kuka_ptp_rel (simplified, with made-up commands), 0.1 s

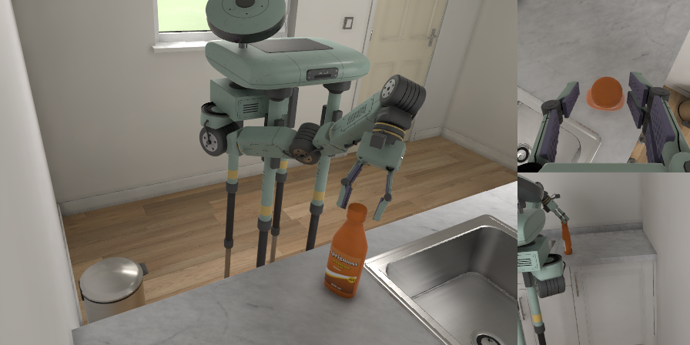R joints -115 101 31 42 103 110 40, 214 669 232, 51 28 -81, 49 -87 0, 62. Torso joints 592. Camera 747 1144 679, -45 -75 -49, -87 48 7

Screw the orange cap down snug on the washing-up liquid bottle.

PTP_REL {A1 -0.99, A2 -1.51, A3 0.71, A4 5.32, A5 1.86, A6 -0.92, A7 -8.30}
